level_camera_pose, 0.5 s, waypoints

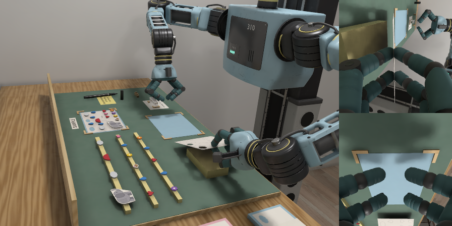R 6 388 1057, 10 97 -24, 93 0 38, 20, tips 19 -18 109, 19 18 109, -19 18 109, -19 -18 109. L 148 362 708, -36 33 87, -12 -94 31, 0, tips 19 4 130, 19 -9 130, -19 -8 130, -19 5 130. Base. Camera 451, 2 37 93, 100 -5 0
R502597514510597476593500538020t500500500i500500500m500500500r500500500 L537591427464533587488406531000t500500500i500500500m500500500r500500500 B500500500

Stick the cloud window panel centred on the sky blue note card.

R501597514510597476593500538019t500501500 L518592474464531588488405528000t500495497i500506497m500506497r500494497
